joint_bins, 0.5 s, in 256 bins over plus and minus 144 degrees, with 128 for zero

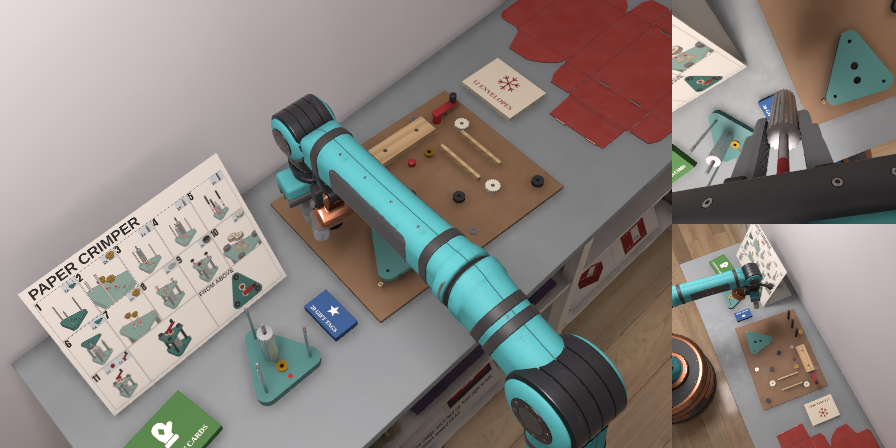R joints -17 5 87 -1 88 -170, 680 191 230, 0 -1 -100, 12 -99 1, 29. Camera -152 376 1403, 55 -14 -82, -34 -94 -7

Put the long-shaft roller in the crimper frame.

118 124 132 128 128 130 44
